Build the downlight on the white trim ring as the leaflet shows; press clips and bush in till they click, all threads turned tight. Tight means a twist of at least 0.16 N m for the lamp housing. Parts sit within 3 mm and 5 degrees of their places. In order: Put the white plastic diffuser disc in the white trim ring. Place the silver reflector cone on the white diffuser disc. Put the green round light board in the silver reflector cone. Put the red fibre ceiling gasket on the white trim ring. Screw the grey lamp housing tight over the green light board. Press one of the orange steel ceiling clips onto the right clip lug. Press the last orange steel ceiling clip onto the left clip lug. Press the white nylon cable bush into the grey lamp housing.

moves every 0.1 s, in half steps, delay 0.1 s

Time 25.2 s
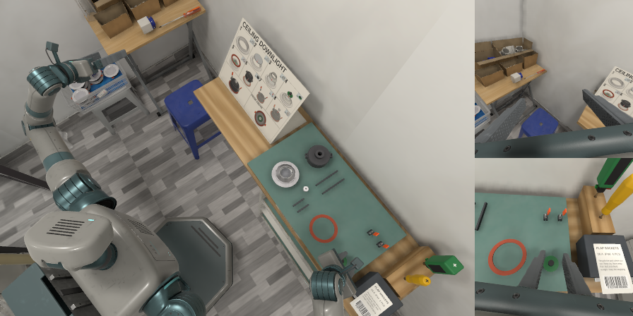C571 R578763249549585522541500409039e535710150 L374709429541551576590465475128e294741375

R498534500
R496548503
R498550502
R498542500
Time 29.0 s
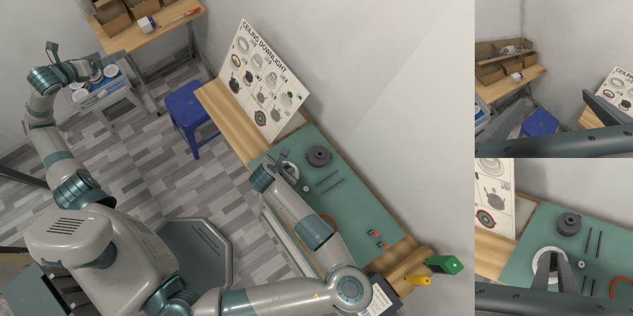C571 R533757331538585538571500430015e554694235 L374709429541551576590465475128e294741375

hold
hold
hold
R502514498
R501530496
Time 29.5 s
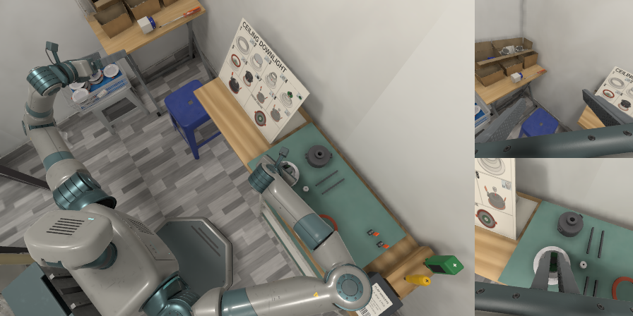C571 R533757331538584538571500430015e554695235 L374709429541551576590465475128e294741375

R501538496
R499534496
R499528496
R499524496
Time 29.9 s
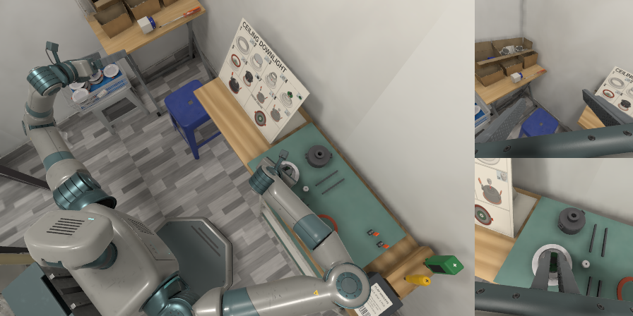C571 R533764331538584538571500430015e555699235 L374709429541551576590465475128e294741375

R500514498
hold
hold
hold
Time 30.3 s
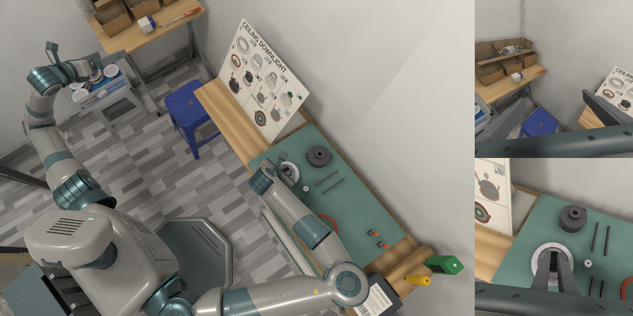C571 R533766331538584538571500430015e555700235 L374709429541551576590465475128e294741375

hold
hold
R501498496
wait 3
R500498498500500500510
R500498498500500500506
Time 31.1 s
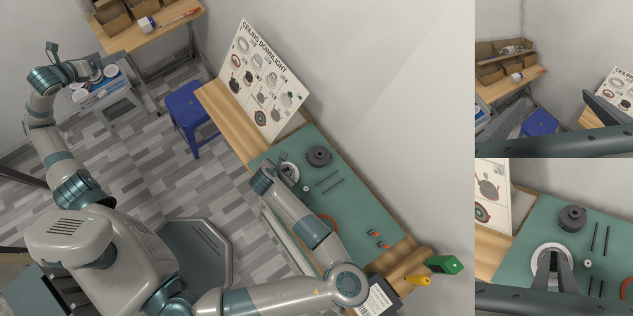C571 R533766331538584538571500430020e555700235 L374709429541551576590465475128e294741375

R501496496
R503480493
R506464487500500500510e501478484
R522454460e503472455
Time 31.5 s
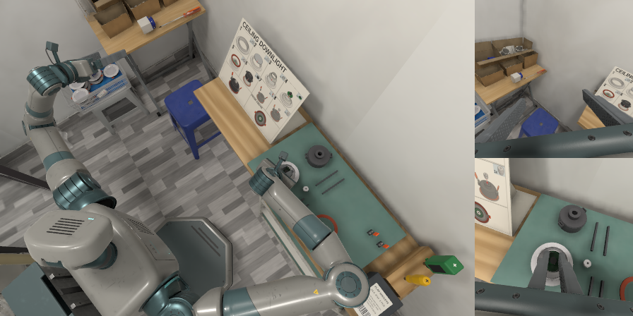C571 R533763331538585538571500430031e555699234 L374709429541551576590465475128e294741375

R541456430500504500535e508474416
R559470405500508500500
R568482394500512500528
R569492389500514500500
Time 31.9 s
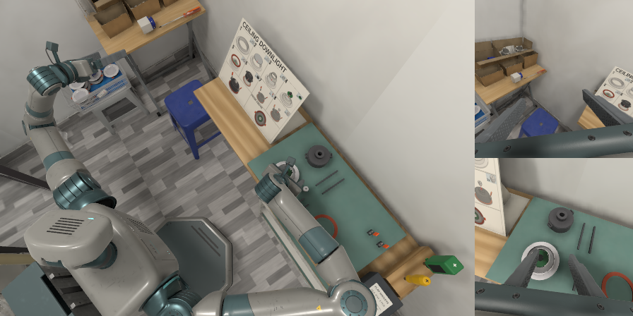C571 R542758317539584537569500427089e556696218 L374709429541551576590465475128e294741375

R569496389500512500524e495512373
R569498389500512500500e489514372
R569500387500512500505e482514375
R567508390500514500500e477518384
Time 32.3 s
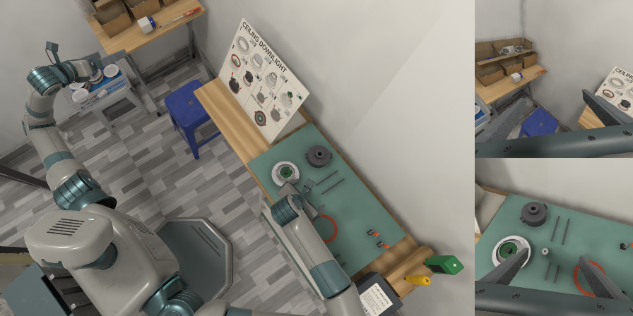C571 R554757299541584534563500422118e555699195 L374709429541551576590465475128e294741375

R565518392500514500500
R557534405
R545544426500506500500
R528546451
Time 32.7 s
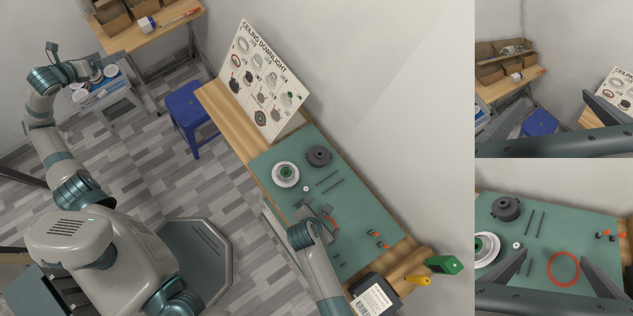C571 R563761284543584532559501419118e550704177 L374709429541551576590465475128e294741375

R514538473
R506524489
hold
hold
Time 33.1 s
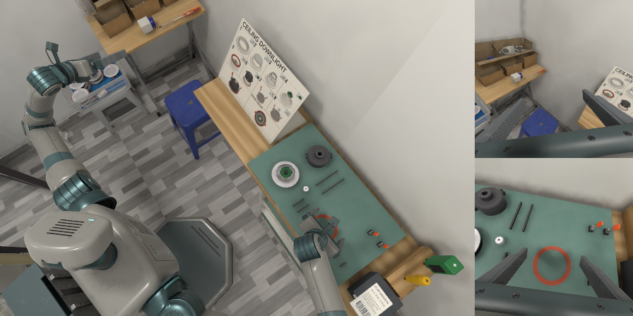C571 R566767279543584531558501418118e549706174 L374709429541551576590465475128e294741375

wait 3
R498498500
hold
R498498500
hold
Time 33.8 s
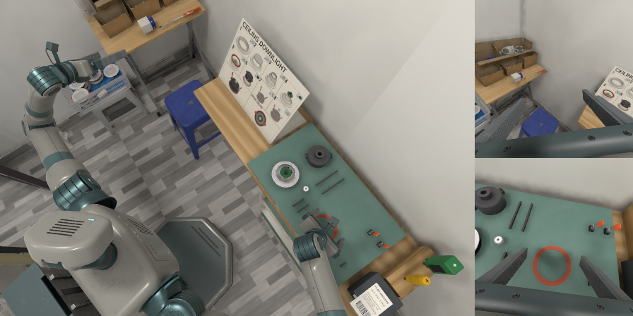C571 R566767279544584531558500418118e549706174 L374709429541551576590465475128e294741375

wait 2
R500516498
R500534498
R499550496
R499552496
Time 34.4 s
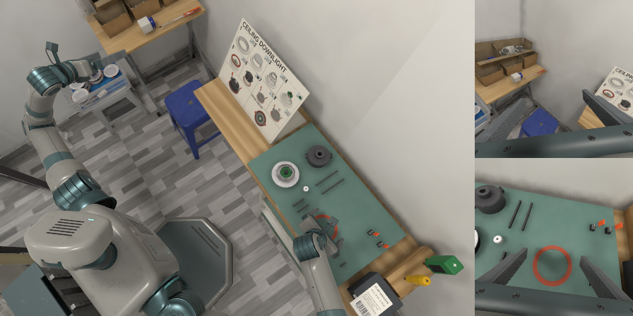C571 R566772279544584531558500418118e549708175 L374709429541551576590465475128e294741375

R499544496
R499532496
R500516498
hold
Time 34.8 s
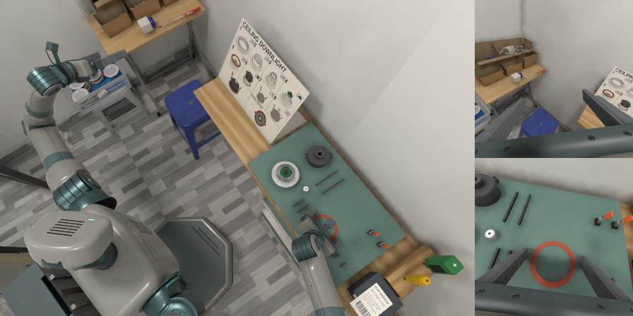C571 R566778279544584531558500418118e549710175 L374709429541551576590465475128e294741375

hold
hold
R500500498500500500481
hold
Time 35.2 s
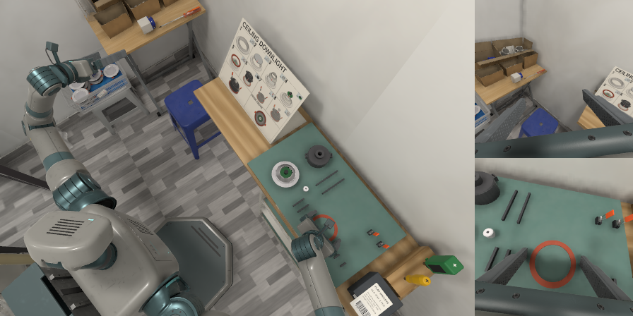C571 R566779279544584531558500418104e549710175 L374709429541551576590465475128e294741375

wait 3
R500500498500500500496
hold
hold
R498476498e500484502 Le500496500
R496450503
R492412511
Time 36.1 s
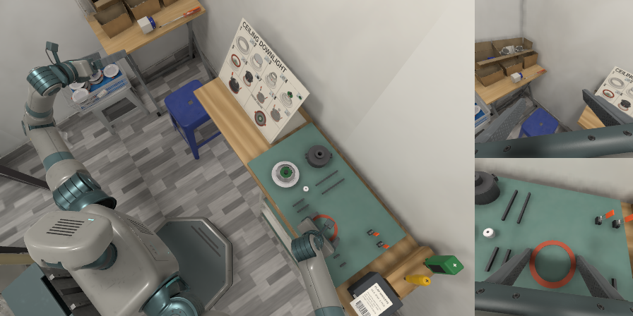C571 R566776279544584531558500418103e549709175 L374709429541551576590466475128e294741375

R482390525
R468388550500496500500
R451404575500492500500e523446581
R439434597500486500500
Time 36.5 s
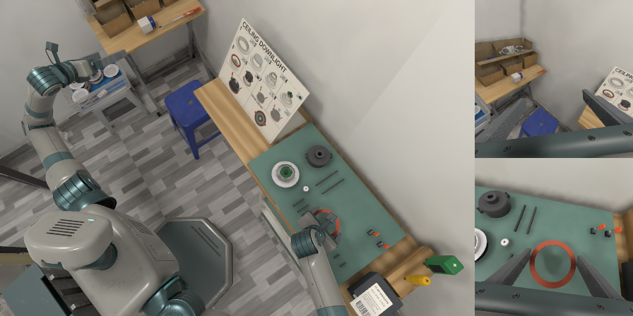C571 R561758287543584532559500420103e551702182 L374709429541551576590465475128e294741375

R431460611500482500500
R426480618500482500500
R422492620500482500500e516474635
R422498620500482500500
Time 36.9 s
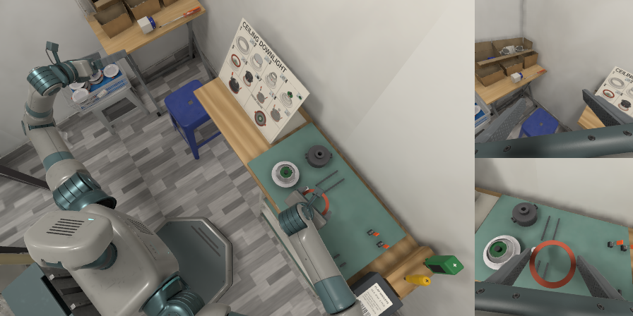C571 R551753304540585535566500425103e555696204 L374709429541551576590466475128e294741375

R422502618500480500500
R427510611502482500500
R435518598502486500500e492504613
R453526571e492510586
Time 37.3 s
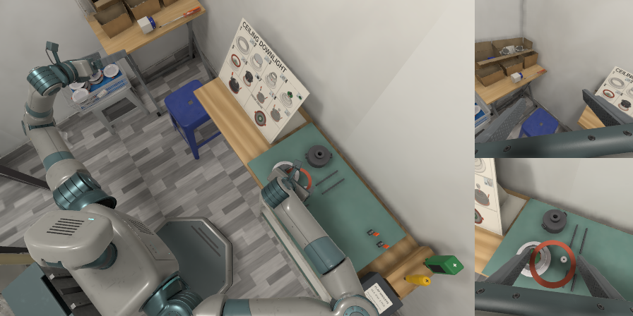C571 R537755326536585539574499433103e555694226 L374709429541551576590465475128e294741375

R470526541e495510554
R487518518
hold
hold
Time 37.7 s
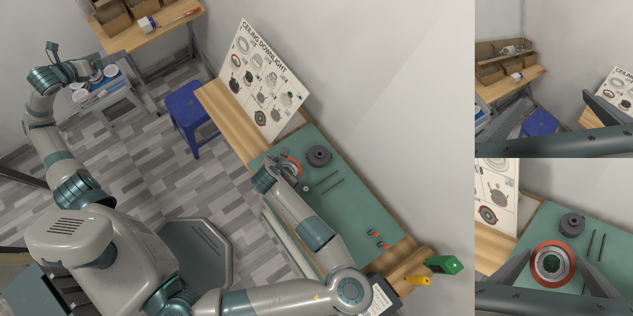C571 R533758332536584540575499434103e554695233 L374709429541551576590465475128e294741375

hold
hold
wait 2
R501500494
hold
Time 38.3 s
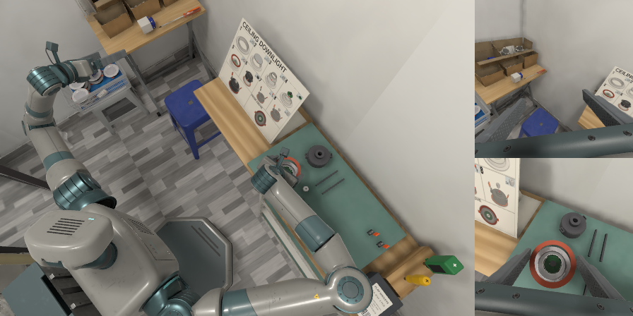C571 R533759332536584540575499434103e554695233 L374709429541551576590465475128e294741375

hold
hold
hold
R500516498
R500534498
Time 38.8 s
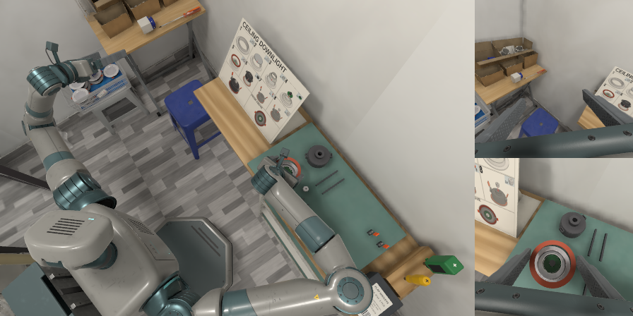C571 R533759332536584540575499434103e555696233 L374709429541551576590465475128e294741375

R500548498
R500550498
R499544496
R499534496
